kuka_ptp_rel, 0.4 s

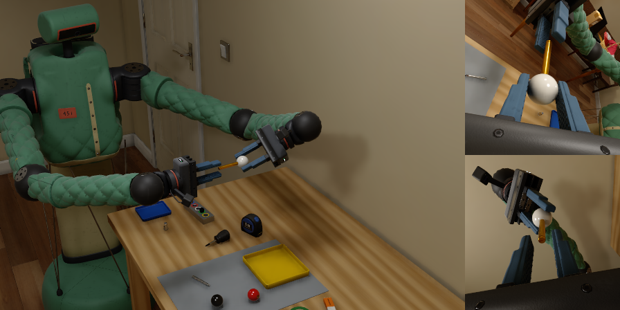R joints 78 0 -52 48 134 -64 19, 982 271 357, -17 99 -1, 0 -1 -100, 24. L joints 79 37 -43 53 -56 103 -33, 967 357 356, -13 -90 -42, -83 -14 54, 33. Torso joints 586. Camera 2347 -207 1117, -84 32 -44, 37 93 -2

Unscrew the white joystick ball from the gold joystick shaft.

R: PTP_REL {A1 0.17, A2 -1.02, A3 0.16, A4 -0.77, A5 -0.41, A6 0.23, A7 -0.08}
L: PTP_REL {A1 -0.01, A2 0.02, A3 0.00, A4 0.05, A5 -0.01, A6 -0.03, A7 0.04}
L: GRIP(1.0)
